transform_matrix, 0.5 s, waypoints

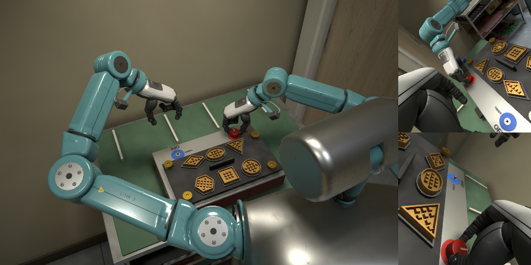R 533 140 919, 0 0 -100, 14 99 0, 12, tips 16 28 124, 15 64 125, 6 45 63. L 478 351 1045, 0 0 -100, -25 97 0, 34, tips 15 -13 124, 15 -81 126, 6 -44 74. Base. Camera -178 259 1683, 68 0 -73, -4 -100 -3
right matrix: -0.990 0.142 0.001 0.533 0.142 0.990 0.004 0.140 0.000 0.004 -1.000 0.919; gripper: 0.012; thumb: 0.016 0.028 0.124; index: 0.015 0.064 0.125; middle: 0.006 0.045 0.063
left matrix: -0.968 -0.250 0.004 0.478 -0.250 0.968 -0.002 0.351 -0.003 -0.003 -1.000 1.045; gripper: 0.034; thumb: 0.015 -0.013 0.124; index: 0.015 -0.081 0.126; middle: 0.006 -0.044 0.074
base: 0.000 0.000 0.000

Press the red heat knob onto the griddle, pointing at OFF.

right matrix: -0.991 0.133 0.001 0.532 0.133 0.991 0.004 0.141 0.000 0.004 -1.000 0.904; gripper: 0.000; thumb: 0.020 0.071 0.102; index: 0.025 0.021 0.100
left thumb: 0.015 -0.014 0.124
